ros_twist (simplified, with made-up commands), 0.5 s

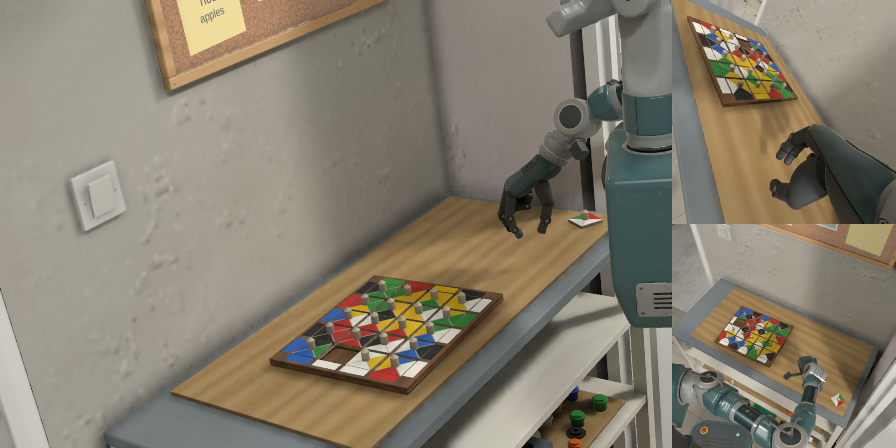R 283 -482 905, 2 1 -100, 97 24 2, 28, tips 15 25 124, 24 68 125, 6 68 125, -10 40 66, -22 39 59. Base. Camera 43 1323 1691, 30 -88 -37, -95 -26 -16

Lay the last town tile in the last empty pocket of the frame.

twist: {linear: {x: -0.123, y: -0.231, z: -0.001}, angular: {x: -0.01, y: 0.01, z: -0.37}}
gripper: {position: 0.028}
thumb: {thumb_x: 0.000, thumb_y: 0.000, thumb_z: 0.000}
index: {index_x: 0.000, index_y: 0.000, index_z: 0.000}
middle: {middle_x: 0.000, middle_y: 0.000, middle_z: 0.000}
ring: {ring_x: 0.000, ring_y: 0.000, ring_z: 0.000}
little: {little_x: 0.000, little_y: 0.000, little_z: 0.000}
cmd_vel: {linear: {x: 0.000, y: 0.000}, angular: {z: 0.000}}
